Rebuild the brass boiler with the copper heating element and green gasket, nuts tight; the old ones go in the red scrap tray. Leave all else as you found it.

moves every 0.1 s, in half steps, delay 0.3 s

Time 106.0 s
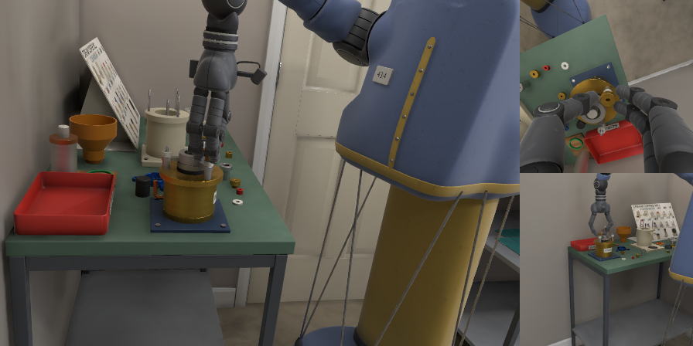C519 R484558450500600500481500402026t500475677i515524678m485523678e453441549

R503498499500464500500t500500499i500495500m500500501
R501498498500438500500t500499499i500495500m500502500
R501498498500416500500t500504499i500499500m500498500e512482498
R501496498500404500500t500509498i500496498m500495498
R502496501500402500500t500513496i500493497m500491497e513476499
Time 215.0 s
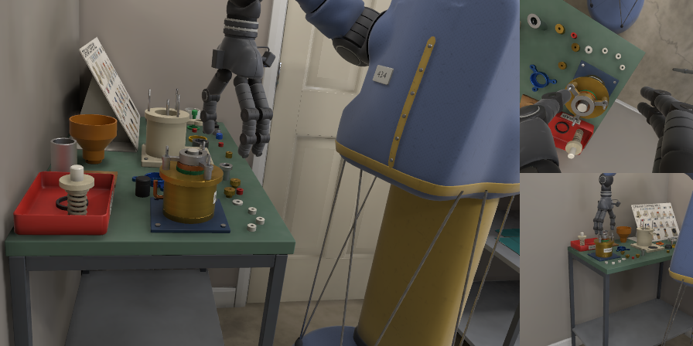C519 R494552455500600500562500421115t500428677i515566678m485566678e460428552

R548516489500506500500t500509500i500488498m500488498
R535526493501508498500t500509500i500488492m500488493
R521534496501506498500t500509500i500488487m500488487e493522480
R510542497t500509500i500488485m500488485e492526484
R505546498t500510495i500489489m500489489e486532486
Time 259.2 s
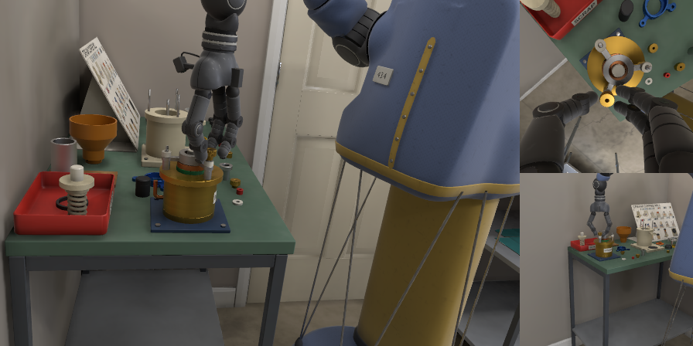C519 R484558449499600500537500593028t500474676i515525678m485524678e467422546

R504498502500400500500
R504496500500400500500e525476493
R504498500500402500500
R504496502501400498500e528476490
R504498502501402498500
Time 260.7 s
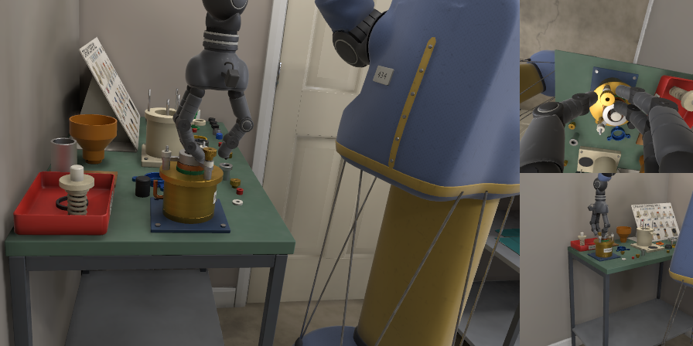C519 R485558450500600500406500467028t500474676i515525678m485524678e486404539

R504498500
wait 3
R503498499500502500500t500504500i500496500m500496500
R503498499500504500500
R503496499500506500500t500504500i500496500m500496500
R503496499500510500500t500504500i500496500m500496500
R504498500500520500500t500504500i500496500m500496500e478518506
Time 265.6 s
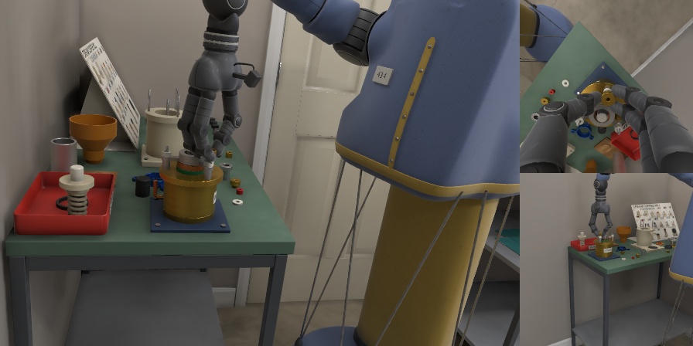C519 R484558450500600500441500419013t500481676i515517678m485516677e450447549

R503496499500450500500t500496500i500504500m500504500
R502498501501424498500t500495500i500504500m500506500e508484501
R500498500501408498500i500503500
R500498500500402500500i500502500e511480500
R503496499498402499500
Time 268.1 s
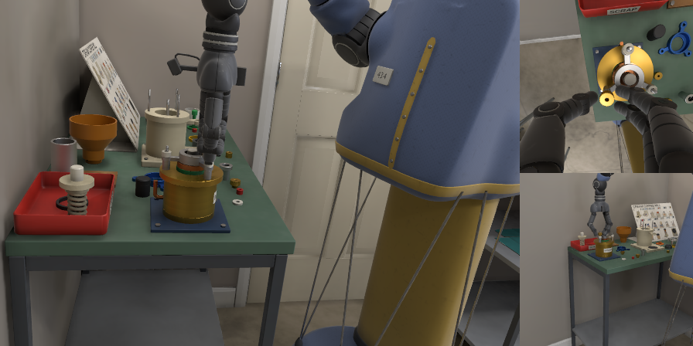C519 R484558449500600500484500599028t500474676i515524678m485525678e473415544

R504498502501402498500
R504498500501402498500e529478486
R502498501500400500500
R502496501498400499500
R504498502498402499500e529480486
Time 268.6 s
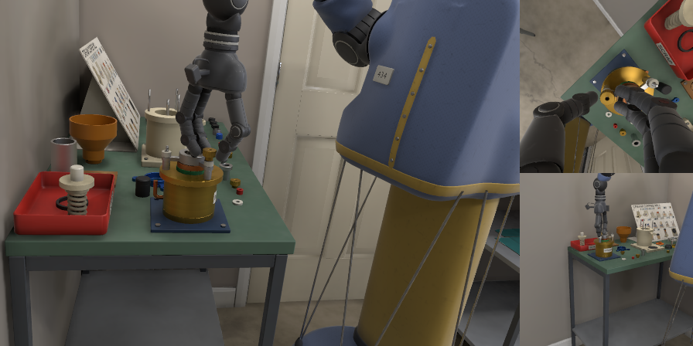C519 R485558450500600500411500546028t500474676i515524678m485525678e480408541

R502498501500422500500
R503496499500464500500
R503498499500492500500
R502498501
hold
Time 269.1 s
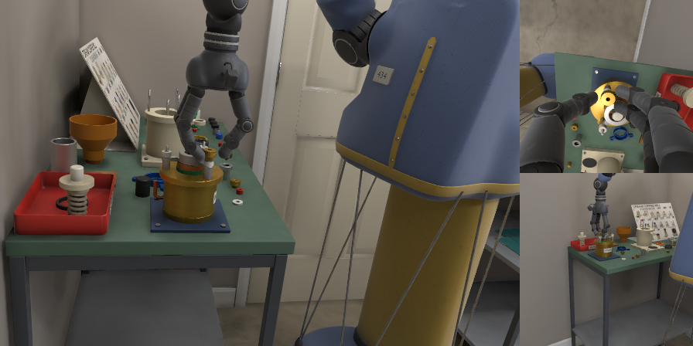C519 R485558450500600500405500468028t500474676i515524678m485525678e489401538

hold
R505498498500502500500t500504500i500496500m500497500e487510501
R503498499500504500500i500495500m500496500e476518505
R502498501500506500500t500504500m500496500e473522508
R503498499500510500500t500504500i500495500m500496500e473522508
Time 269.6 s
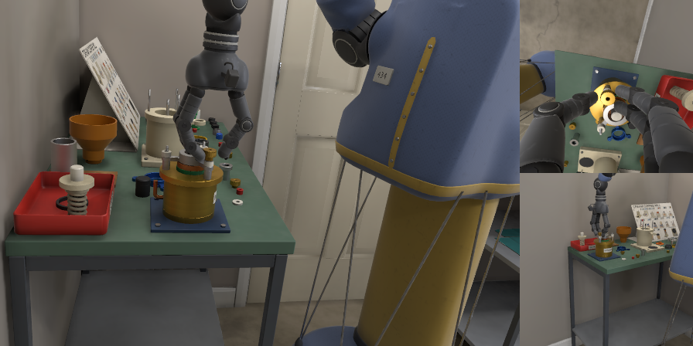C519 R485558450500600500406500467028t500474676i515524678m485525678e490401538

R503498499500522500500t500504500i500495500m500496500e474520505
R503498497502536501500t500504500i500501500m500496500e459532509
R503498497502560501500t500499500i500501500m500496500e446546515
R503498499499582502500t500501500i500498499m500501500
R503498499499592502500t500505498i500494498m500498499
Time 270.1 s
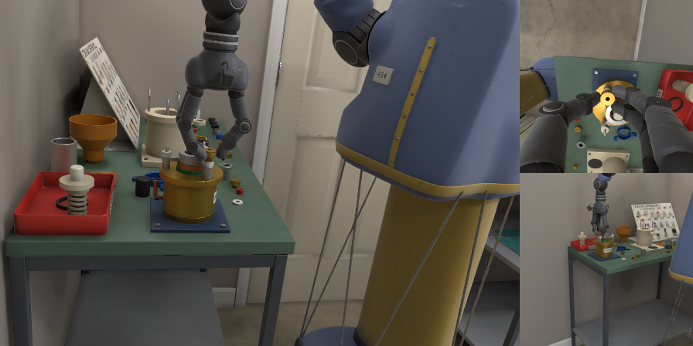C519 R485558450500600500402500480016t500480677i515518678m485519678e484405540

R503498497502596501500t500511496i500491497m500494497
R502500496502598501500t500514495i500489497m500492497e473530502
R502498496499598502500i500490497
R501498498499598502500
R498498499500598500500e474530505
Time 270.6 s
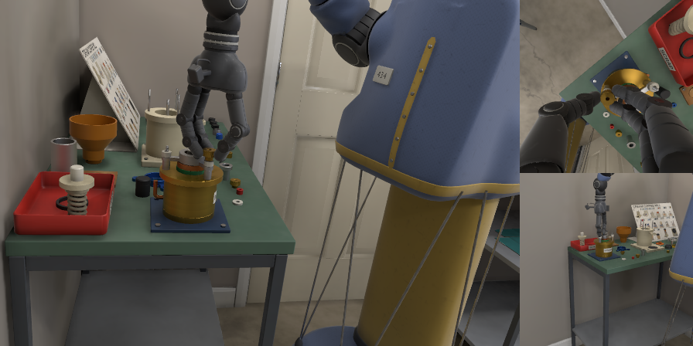C519 R485558450500600500417500556015t500480677i515518678m485516677e473415544

R500498500500596500500
R500498500502598501500
R499498502502598501500e477530504
R499498502500598500500
R499498502499598502500e480528507
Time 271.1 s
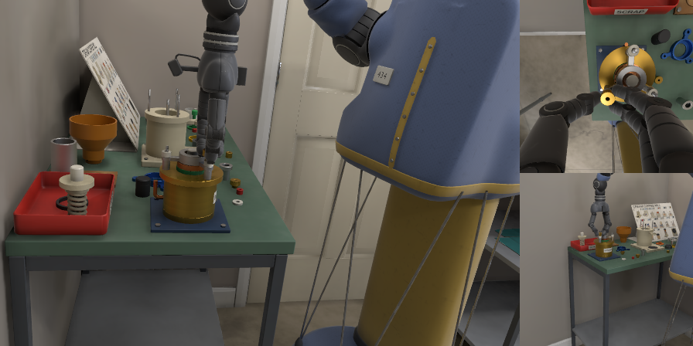C519 R485558449500600500493500600014t500481677i515518678m485515677e466422546

R500498504502598501500
R500498504502600501500e482526501
R500498504502598501500
R502498505502594501500
R502498505500590500500e488520504
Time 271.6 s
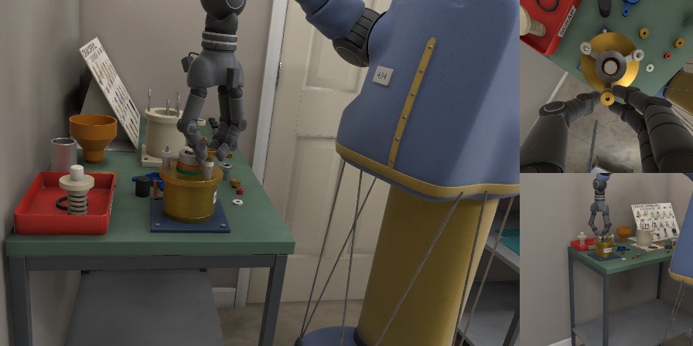C519 R484558449500600500575500566014t500480677i515518678m485515677e461429548

R504498506500588500500e497504501
R504498506502590501500
R505498504502594501500e487522501
R507498505502598501500
R507498505500600500500e486526503
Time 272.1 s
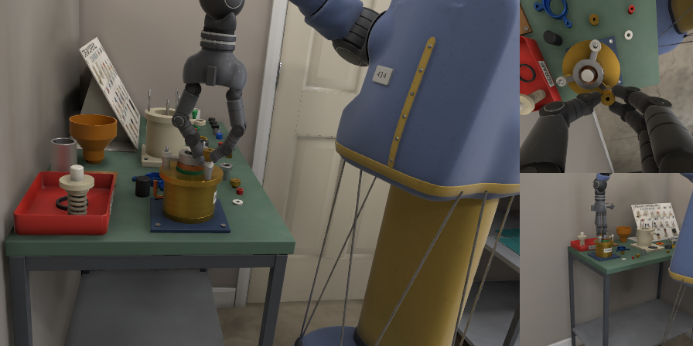C519 R484558449500600500599500486014t500481677i515518678m485515677e457434549

R507498503500598500500e486526503
R507498503502598501500e487526501
R508498501502598501500e486528498
R509498499500598500500e487526499
R509498499500596500500e487524499
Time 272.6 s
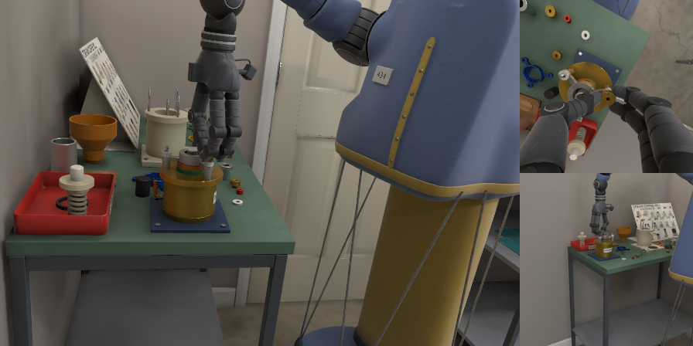C519 R483558450500600500549500413014t500481677i515519678m485516677e454439550

R509498499500598500500e490522498
R507498499500596500500
R507498499500568500500
R507498499500530500500
hold
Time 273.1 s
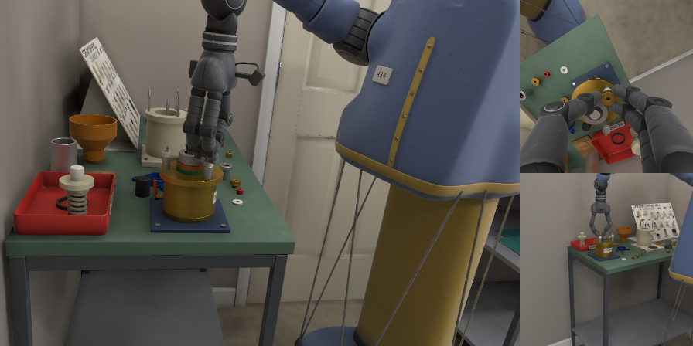C519 R484559450500600500460500408014t500481677i515519678m485516677e451445550

hold
R503498499500500500500
hold
Ri500489496m500495499
hold
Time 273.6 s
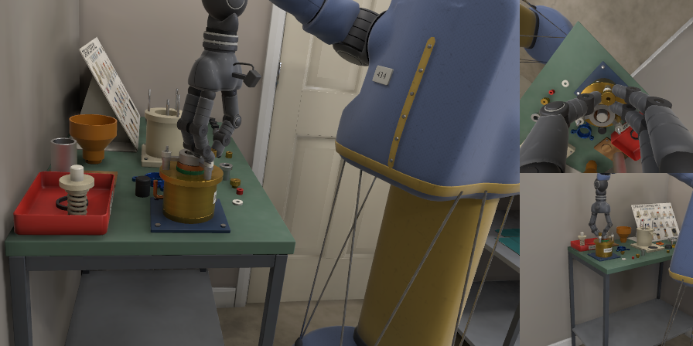C519 R484559450500600500441499419014t500481677i515519678m485516677e450448550

hold
R505498498500496500500t500506498i500494498m500498499e503494497
R505498498502492501500t500501500i500499500m500500499e510480496
R505498498502484501500t500498500i500502500m500502500e515472495
R505498498500472500500t500497500i500502500m500503500e513474499
R505498498500444500500t500496500i500504500m500504500
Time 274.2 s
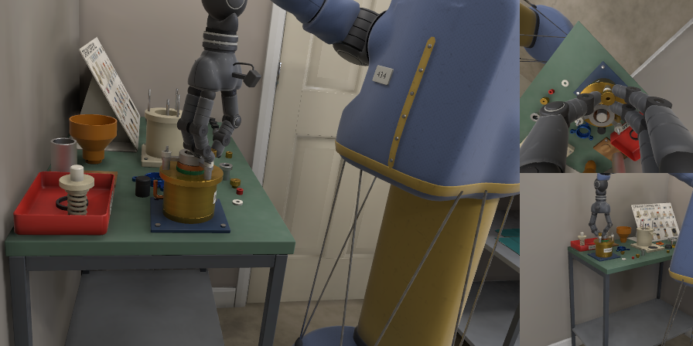C519 R484559450500600500442500418014t500481677i515519678m485516677e450447550

R503498499500418500500t500495500i500505500m500506500e508484501
R500498500501406498500i500503500m500506501
R500496500501404498500m500504501e510480502
R500496500500402500500
R503496499498400499500e513476499
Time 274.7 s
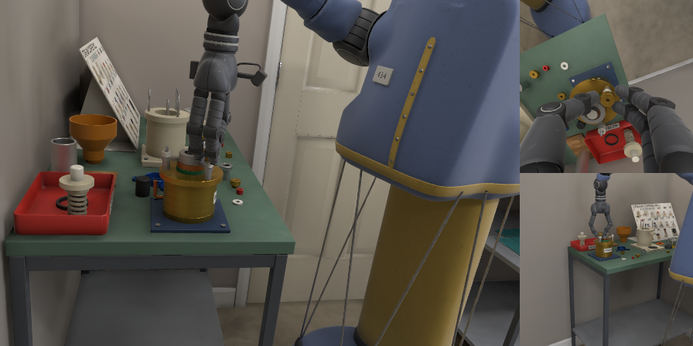C519 R484559450500600500488500401025t500475677i515524679m485522677e454440549

R503498499500402500500i500500499
R501496498500406500500e503498499
R501498498500410500500
R501500498500410500500
R503498499500406500500e513478495
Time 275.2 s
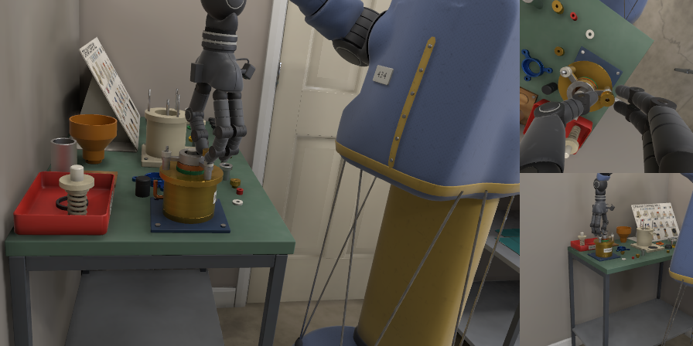C519 R484558450500600500571500430028t500474677i515524678m485524678e458433548

R505498498500402500500
R503496497500402500500e518476494
R503498497498402499500
R503498499498402499500e519476497
R503496499500402500500
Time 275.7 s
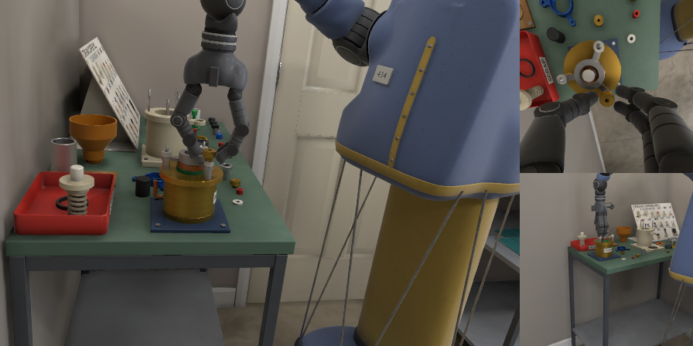C519 R484559450500600500599500511028t500474677i515524678m485524678e460430547

R505496498500402500500
R505498498500400500500e521476491
R503498499500402500500
R504496500500400500500
R504498500500400500500e523476492
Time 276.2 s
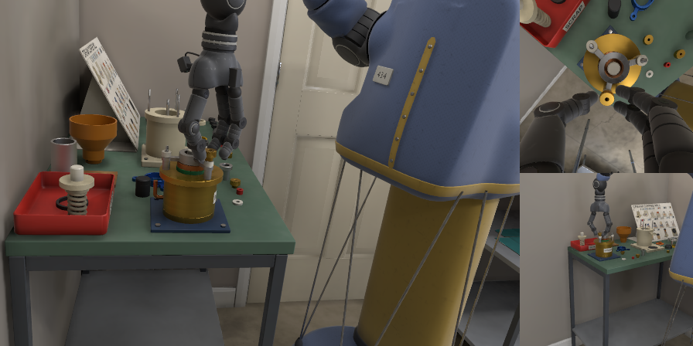C519 R484558449500600500552500586028t500474677i515524678m485524678e466423546

R504498500500402500500
R504496500498400499500e525474493
R504498502499402497500
R504498502500402500500
R504498502500400500500e529476488
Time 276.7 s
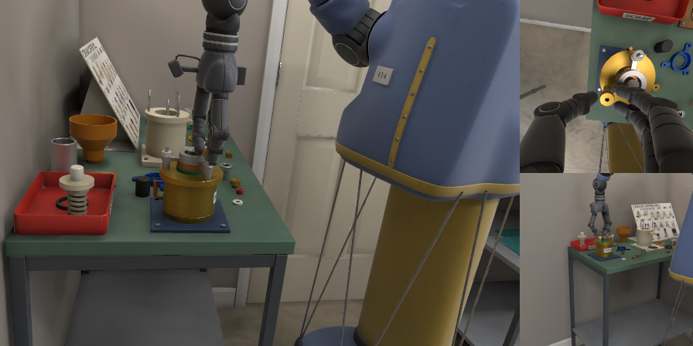C519 R485558449500600500462500593028t500474677i515524678m485524678e473415543

R504496500500400500500
R504496500500400500500
R502498501500402500500e529480488
R502498501498404499500
R502498501500432500500
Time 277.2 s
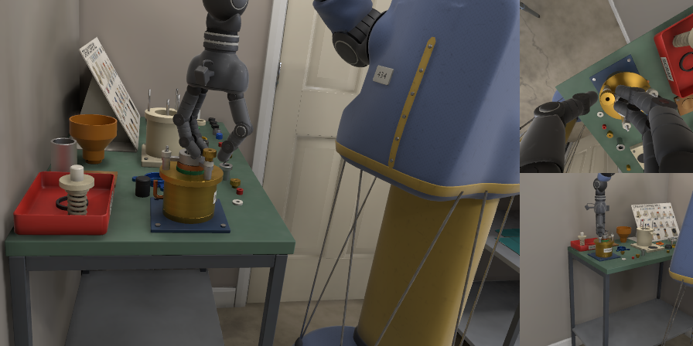C519 R485559450500600500403500525028t500474677i515524678m485524678e481407541

R502496501500470500500
hold
hold
R503498499500502500500t500506499i500496500m500495500
R503498499500504500500
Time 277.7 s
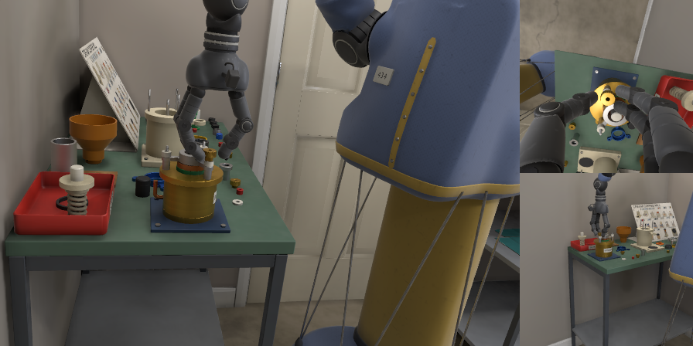C519 R485558450500600500406500467028t500474677i515524678m485524678e487403539

R503498499500508500500t500506500i500496500m500495500
R504498500500512500500t500504500i500496500m500495500
R503498499500520500500t500499500i500496500m500495500e477518504
R503498499502534501500i500501500m500495500e459532511
R503498499502562501500t500504499i500499499m500498499
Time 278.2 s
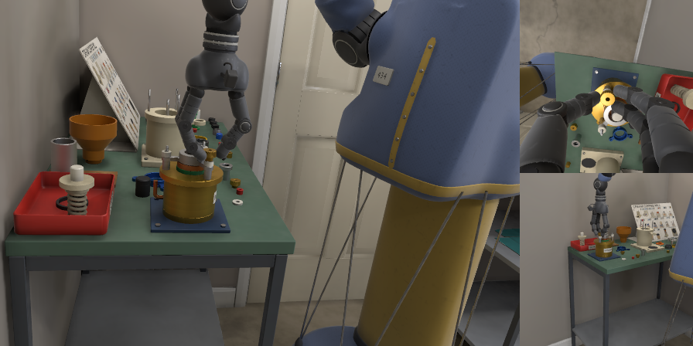C519 R485558450500600500405500470019t500479676i515521678m485520678e486403539

R503500499500586500500t500510497i500495498m500495497
R503498497499596502500t500514495i500491497m500492496
R502498496501598503500t500514494e470528505
R500496496502598501500t500513495i500492498
R499496497500598500500e474528506
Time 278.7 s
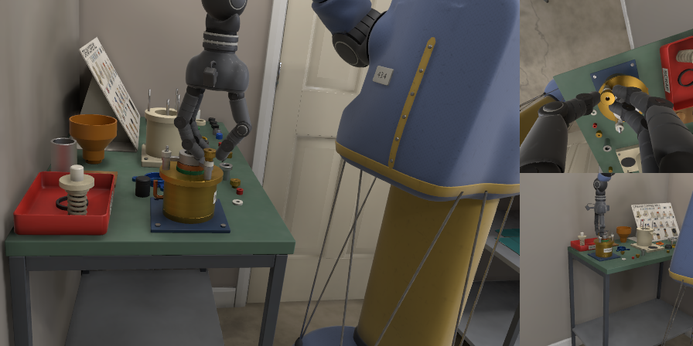C519 R485559450500600500403500524014t500480676i515518677m485515677e478410543

R499496497499598502500
R498498499501598503500
R498496499502600501500e474530506
R497496501500598500500
R499498502499598502500
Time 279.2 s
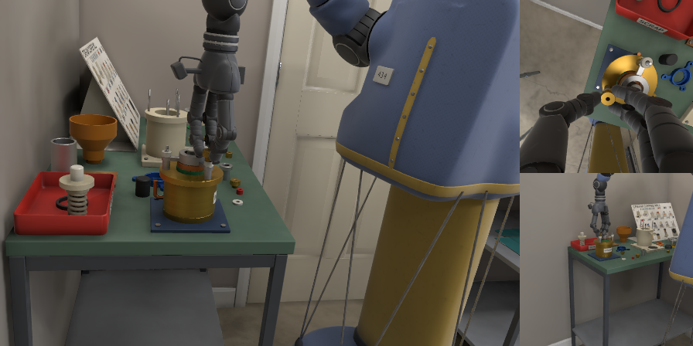C519 R485559449500600500459500591012t500481676i515518677m485514677e471417545

R499496502501598503500e479526504
R499496502502598501500
R500498504502598501500e481526505
R500498504502598501500
R500496504502598501500
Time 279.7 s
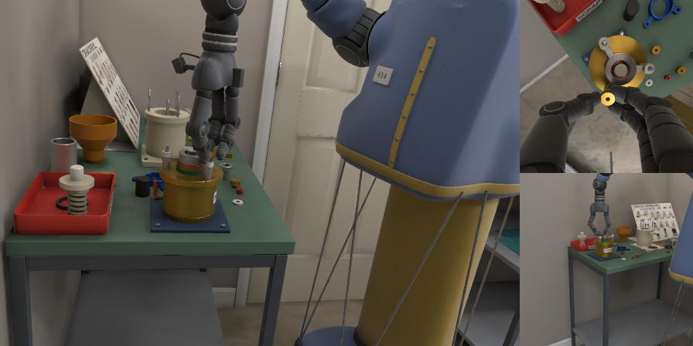C519 R484559449500600500548500588012t500481676i515517678m485514677e464425547

R502496505500598500500e481526505
R502496505500598500500
R504496506502594501500e487520501
R505498504502590501500e496508498
R507498505502590501500
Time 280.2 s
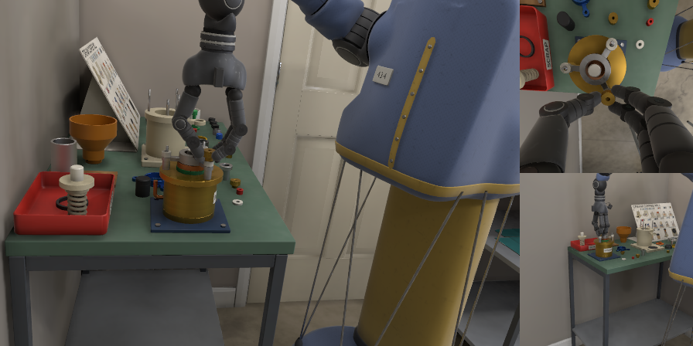C519 R484559449500600499599500515012t500481676i515517678m485514677e459432548

R507496505502592501500e488518502
R507496503502594501500e487522501
R507496503500596500500e487526501
R508498501500598500500e486526503
R508496501500598500500e487526499
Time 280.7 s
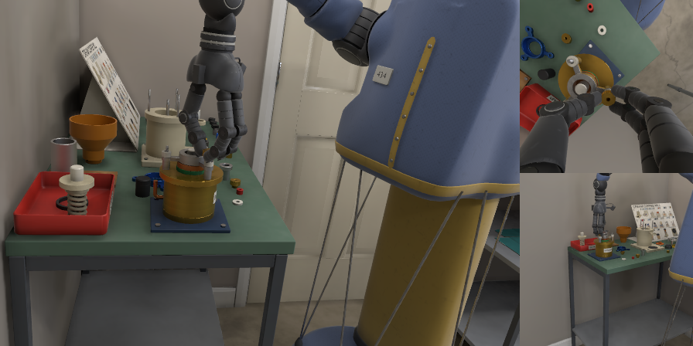C519 R483559450500600500576500435012t500482676i515517678m485516677e456436549

R507496499502598501500e486528498
R507498499502600501500
R503498499500488500500e499500502
Ri500494497m500488496
hold
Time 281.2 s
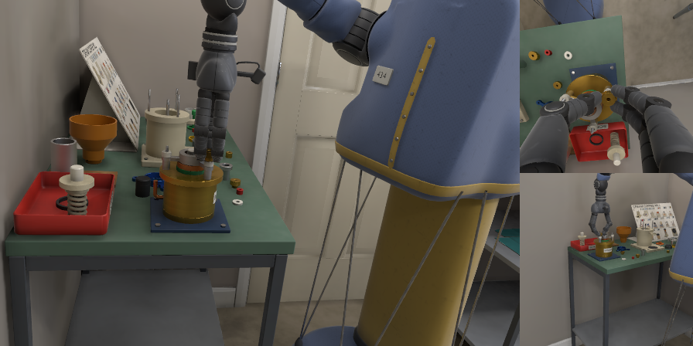C519 R484559451500600500495500400013t500482676i515517678m485518678e453442550

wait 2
Rt500509497i500494498m500492498
Rt500503499i500498499m500497499
R503496499t500499500i500501500m500501500
Rt500498500i500502500m500502500
Rt500497500i500503500m500503500
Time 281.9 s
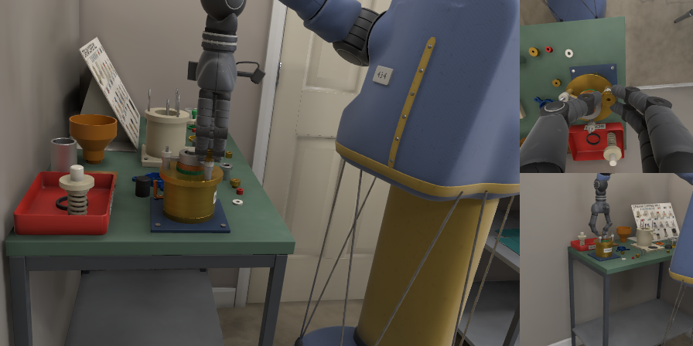C519 R484559450500600500509500400013t500481676i515517677m485517678e453441550

Rt500496500i500504500m500504500
Rt500495500i500506500m500505500
hold
Ri500502500
Rt500499500i500501501
R503496499
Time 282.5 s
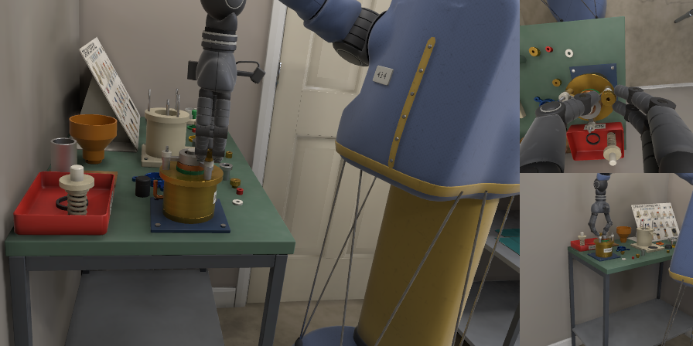C519 R484558450500600500509500400025t500476677i515523677m485523678e453441550

R503482499e512478503
R503464499500498500500e526450506
R504454500500482500500e527448509
R506452502500460500500e521458511
R503464508500436500500e518468514
R503474514500416500500e517468518
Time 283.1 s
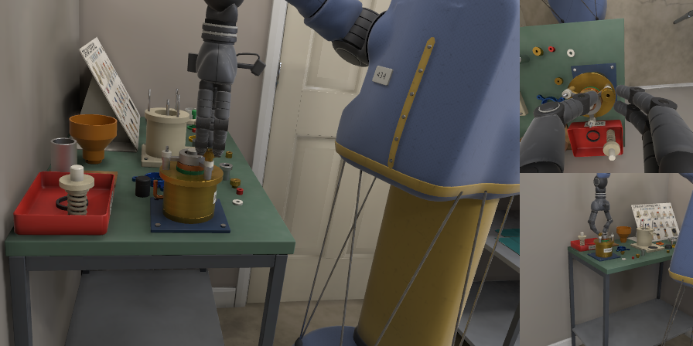C519 R484554450500600500511500401028t500474677i515525678m485524678e456435550

R507482520500408500500e514472519
R510484523500408500500e506482522
R510490528500408500500e498496525
R510496534500408500500e499494530
R511500541500402500500e503486534
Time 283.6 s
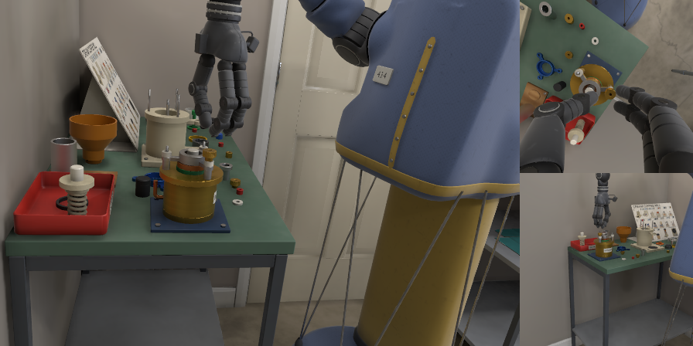C519 R485546454500600500572500431028t500474677i515525678m485524678e462425555

R515504547500400500500e504484536
R516508550500400500500e504486538
R515512554500400500500e502490538
R516516556502400501500e501492539
R517522559503398499500e499496539
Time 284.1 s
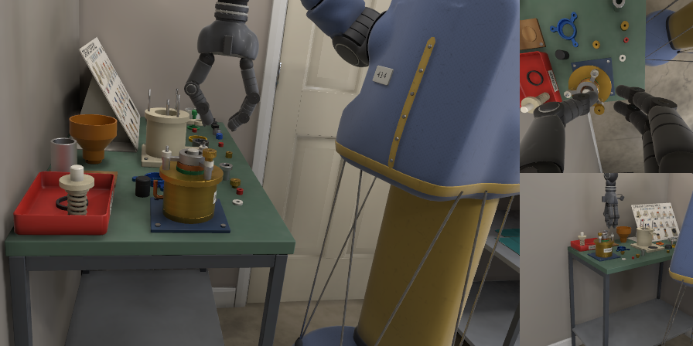C519 R487547465500600499599500514028t500474677i515525678m485524678e463421563

R517526559501398498500e497500540
R516528556500400500500e495502539
R516532556500400500500e492506536
R516534556501400498500e491512533
R515538554501400498500e488514530
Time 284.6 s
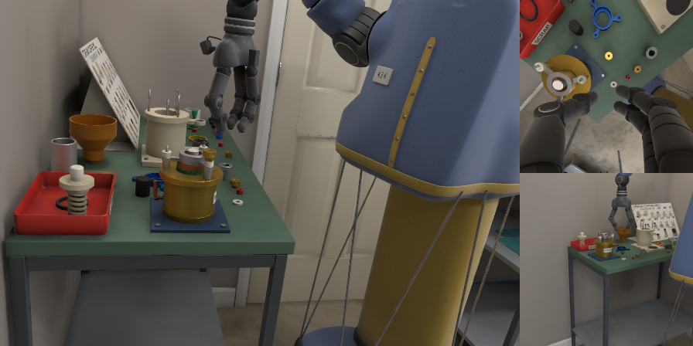C519 R491553480500600500546500589028t500474677i515525678m485524678e464418574

R514540551500404500500e488518525
R513542547500404500500e485520520
R513544542500404500500e483524515
R513546538500404500500e481528509
R510548532500404500500e480530502
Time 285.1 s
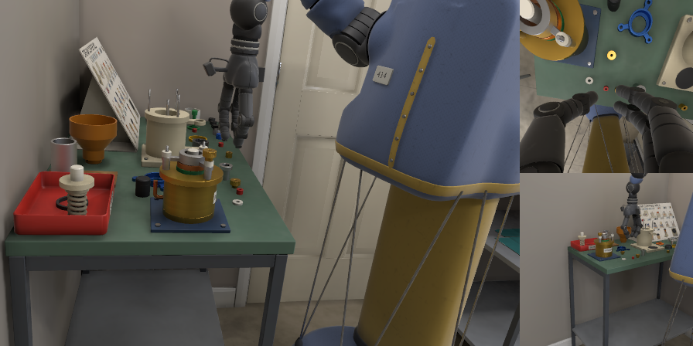C519 R494564495500600500458500591028t500474677i515525678m485524678e462420582

R510552528500402500500e477534497
R509552521500402500500e477538493
R505552513500406500500e477540488
R503544508500420500500e479534487
R505524504500454500500
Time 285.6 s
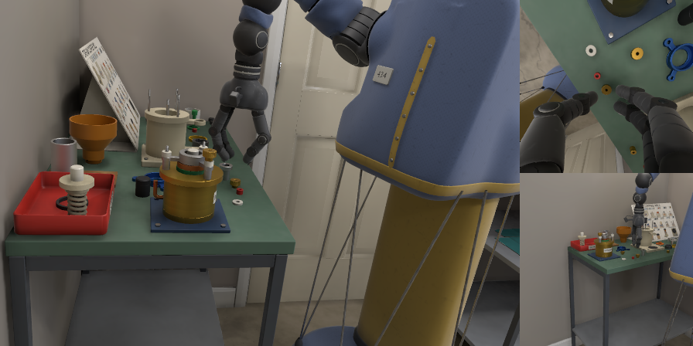C519 R497578504500600500402500522028t500474677i515525678m485524678e457426582

R504504502
hold
hold
R503508497e488520502
R505520498e478540500
